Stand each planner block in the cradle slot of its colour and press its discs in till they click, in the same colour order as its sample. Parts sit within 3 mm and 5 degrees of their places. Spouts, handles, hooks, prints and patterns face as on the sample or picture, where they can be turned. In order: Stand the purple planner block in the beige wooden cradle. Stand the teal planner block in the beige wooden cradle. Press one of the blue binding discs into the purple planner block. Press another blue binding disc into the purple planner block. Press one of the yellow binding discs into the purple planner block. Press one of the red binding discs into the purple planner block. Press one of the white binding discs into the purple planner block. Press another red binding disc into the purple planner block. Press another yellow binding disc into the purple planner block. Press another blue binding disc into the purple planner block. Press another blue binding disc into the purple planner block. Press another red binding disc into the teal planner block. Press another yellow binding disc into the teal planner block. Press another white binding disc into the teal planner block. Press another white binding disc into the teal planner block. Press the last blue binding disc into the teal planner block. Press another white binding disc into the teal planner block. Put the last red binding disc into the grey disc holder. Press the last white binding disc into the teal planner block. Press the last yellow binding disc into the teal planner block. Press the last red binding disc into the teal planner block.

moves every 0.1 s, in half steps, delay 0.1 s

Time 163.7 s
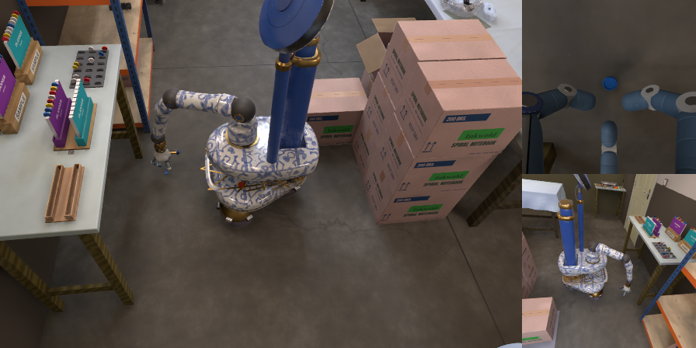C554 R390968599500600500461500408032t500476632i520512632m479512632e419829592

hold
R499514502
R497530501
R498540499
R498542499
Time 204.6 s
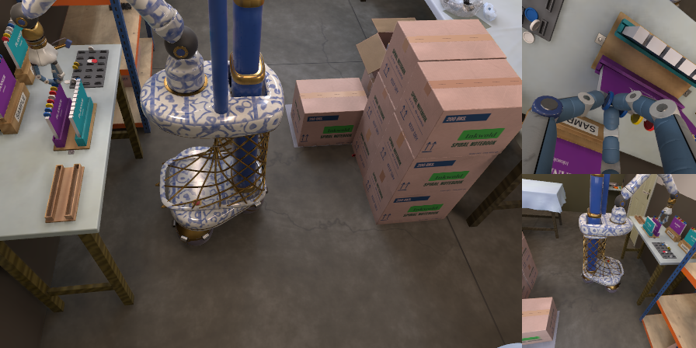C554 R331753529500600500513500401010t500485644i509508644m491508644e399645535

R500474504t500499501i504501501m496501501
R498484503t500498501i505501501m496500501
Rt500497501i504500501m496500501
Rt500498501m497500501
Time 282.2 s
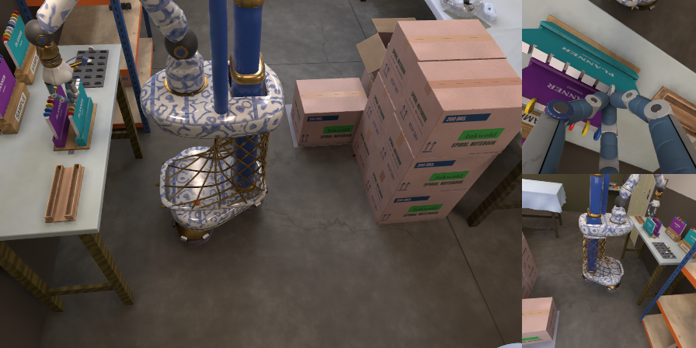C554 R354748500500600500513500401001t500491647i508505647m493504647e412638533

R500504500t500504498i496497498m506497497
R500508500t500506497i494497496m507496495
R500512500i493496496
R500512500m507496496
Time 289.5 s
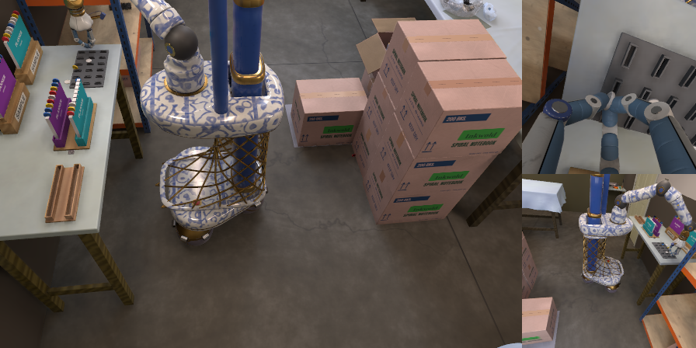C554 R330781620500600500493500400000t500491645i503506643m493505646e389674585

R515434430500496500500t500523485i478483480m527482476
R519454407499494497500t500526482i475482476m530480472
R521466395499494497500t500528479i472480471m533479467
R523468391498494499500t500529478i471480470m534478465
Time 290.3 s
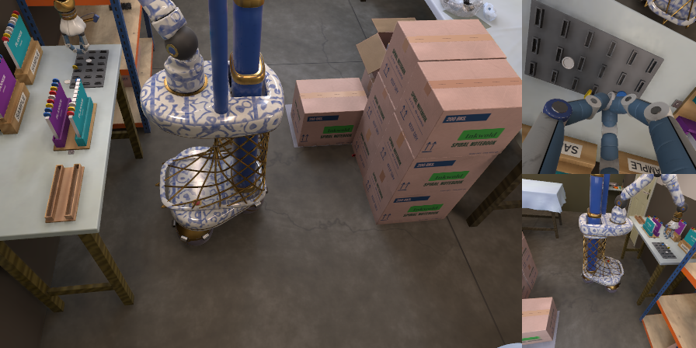C554 R338762582500600500500500400000t500492645i503506643m493505645e399650564

R522468393499496497500
R522468393499494497500
R520468392498494499500
R522468393498494499500
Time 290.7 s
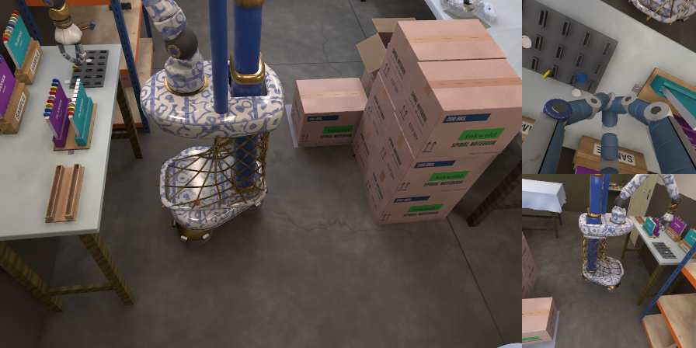C554 R343755559500600501504501400000t500492645i503506643m493505645e405643553

R522470393498494499500
R522472393500494500500
R520478392
R521486390498496499500
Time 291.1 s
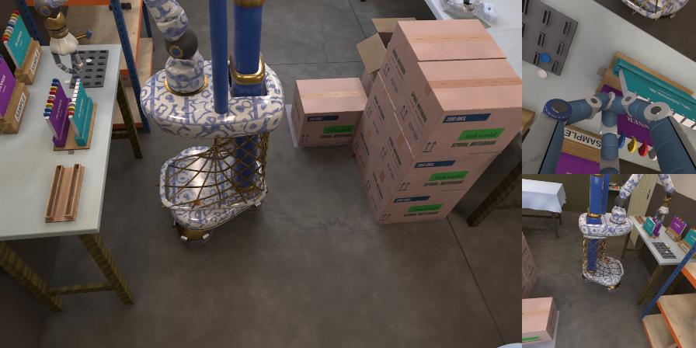C554 R347749537500600501508501400000t500492645i503506643m493505645e412638545

R521490390498494499500t500524483i476482477m530482472
R522492393498494499500t500523484i477482478m529482473
R520494405498494499500t500521487i480484482m526484478
R516498424
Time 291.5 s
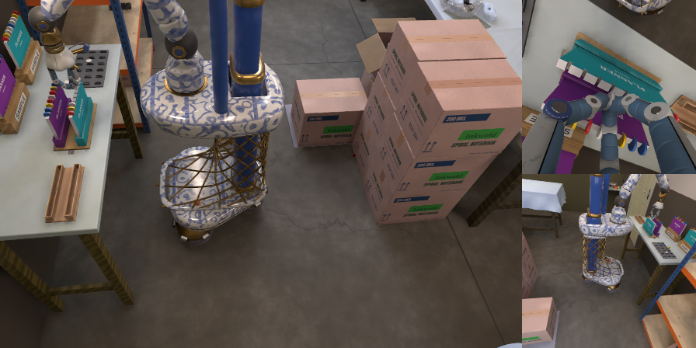C554 R352747514500600500511500401000t500492645i503506643m493505646e414637538

R510512450500498500500
R505522475
R501518491
hold
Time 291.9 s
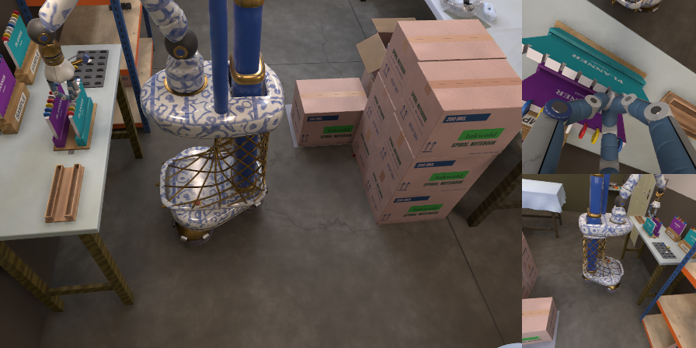C554 R354750505500600501513501401000t500491646i503506643m493505646e412638534

hold
hold
R499500502500496500500
R499500502500492500500
R499500502500490500500
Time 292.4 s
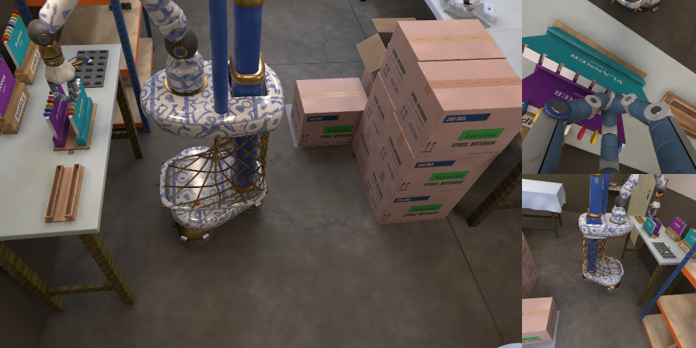C554 R354750505500600500513500401000t500491646i503506643m493505646e412638534

R501500503500488500500
R501500503500488500500
R499500502500490500500
hold
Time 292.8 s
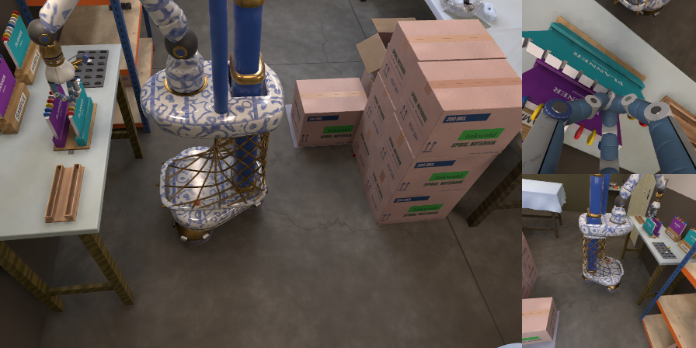C554 R354750505500600501521500402000t500491646i503506643m493505646e412638535

hold
hold
R500504500
R498508499
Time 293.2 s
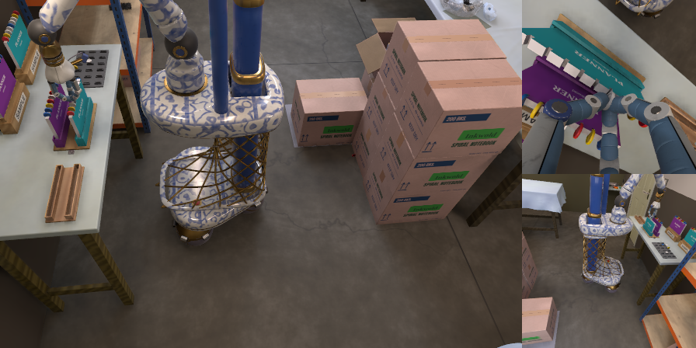C554 R353750505500600501523500403000t500491646i503506643m493505646e411639535

R497510501
R499510502
R502510501
R502512501t500523485i478483480m528483476
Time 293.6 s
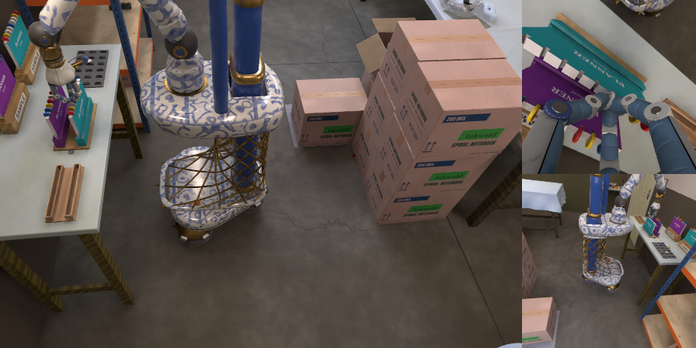C554 R353752505500600501523500403000t500491646i503506643m493505646e410639535

Rt500521486i480484482m527484478
hold
Rt500524484i477483478m530482474
Rt500527481i474481474m532481469
Rt500522486i478484480m527484477
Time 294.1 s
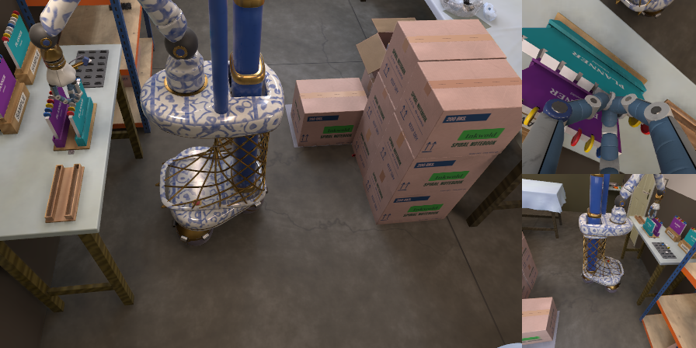C554 R353753505500600501523500403000t500491645i503506643m493505646e409639534

Rt500508496i492494495m510494494
Rt500499500i501500500m499500500
Rt500498500i501501500m499501500
Rt500498500i501501500m499501500
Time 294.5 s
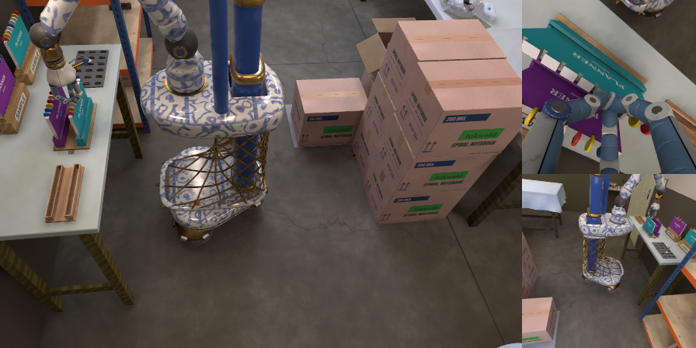C554 R353753505500600501523500403003t500490646i504507644m492505646e410639534

Rt500498500i502501500m498501500
Rt500495500i505502500m495503500
Rt500493501i507501502m494503501
Rt500492501i508501502m493503501
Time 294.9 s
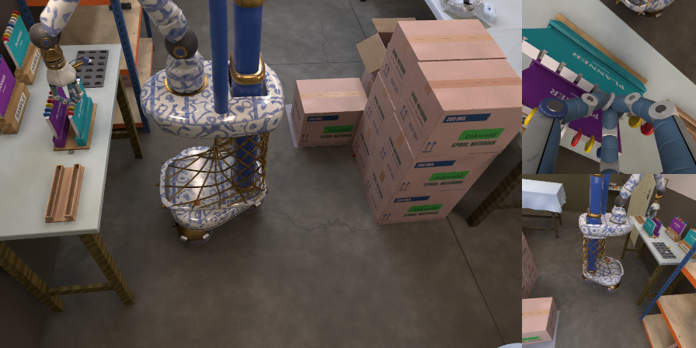C554 R353753505500600501523501403008t500487645i507508644m490507645e409640534

Rt500492502m493503502
Rt500493502i504500502m493503502
R498502499500502500500t500494502m497501501
R500500500500506500500m501500500
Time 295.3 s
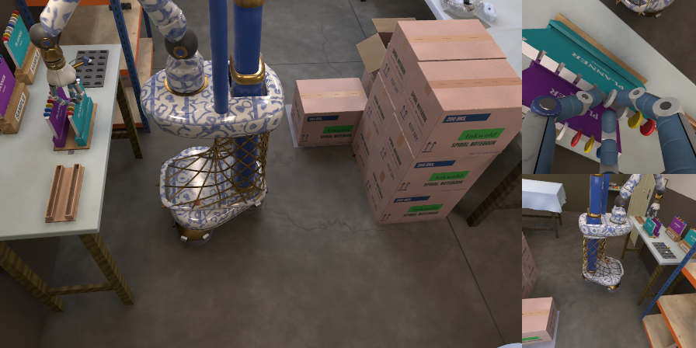C554 R353753505500600501523501403020t500482646i514509646m483510647e409640534

R500500500498508499500t500495502m502499500
R500500500498508499500t500500501
R500498500500508500500t500503500
R500498500500508500500
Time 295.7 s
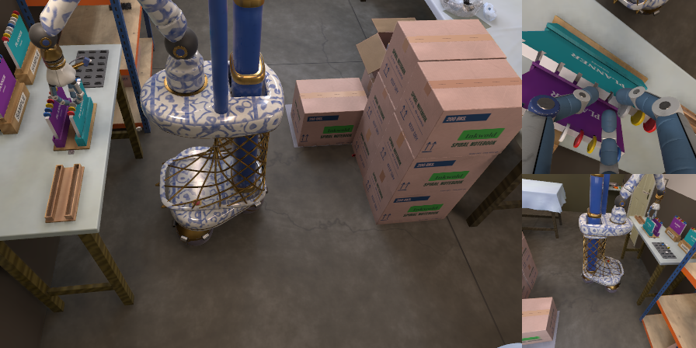C554 R353753505501600500518500402022t500479647i515509647m484509647e409640534

R500496500500508500500t500503499
R500496500500506500500
R500498500500504500500
hold
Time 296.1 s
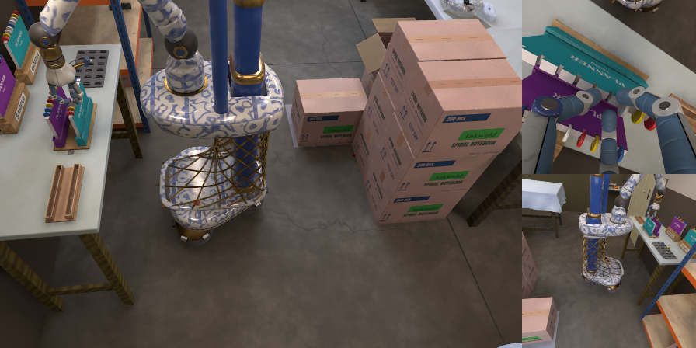C554 R353753505501600500513500401020t500482647i515509647m485509647e410639534

hold
Rt500503500i497498500m503498500
Rt500505500i495497500m505497500
Rt500505500
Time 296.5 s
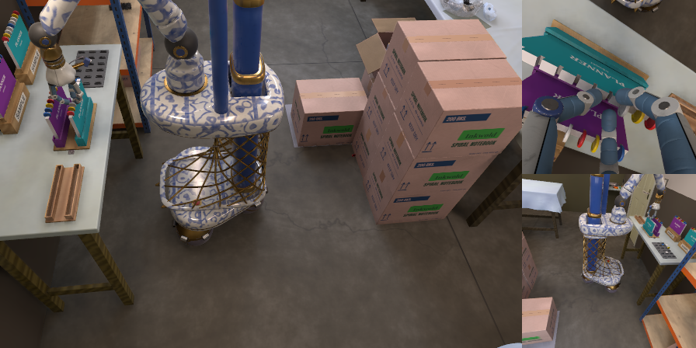C554 R353753505501600500513500401017t500484647i514508647m486508647e410639534

Rt500505500i495497500m505497500
Rt500505500i495497500m505497500
Rt500505500i495497500m505497500
Rt500505500i495497499m505497499
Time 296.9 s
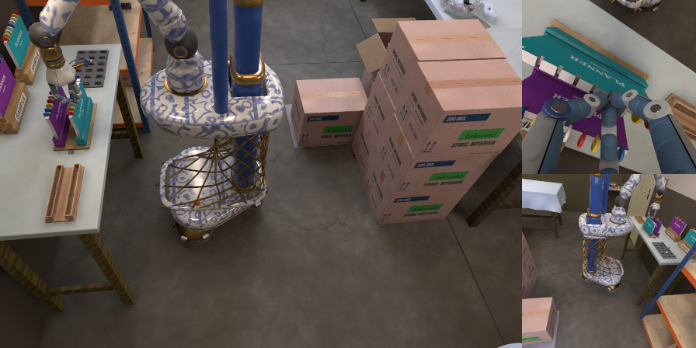C554 R353753505501600500513500401003t500490647i508505647m491505647e410639534

Rt500505500m504497499
R500502500t500505498i493496496m507496496
R500506500
R500512500i493496496
